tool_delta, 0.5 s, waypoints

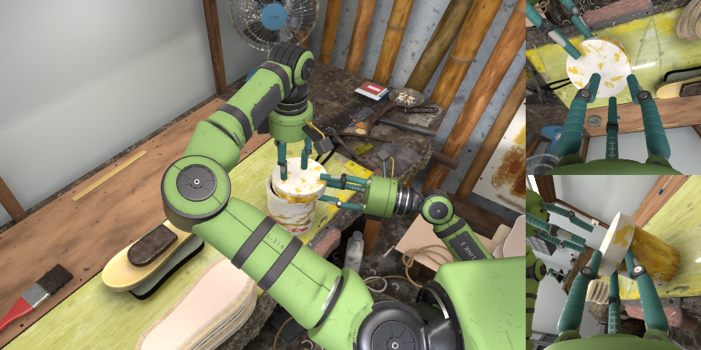R 105 631 609, -96 -4 26, 20 52 83, 39. L 30 565 609, 0 100 -1, -43 -1 -90, 46. Camera 754, -3 70 72, 100 5 0

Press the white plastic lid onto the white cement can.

R499501500500499500495 L500482516501500500500
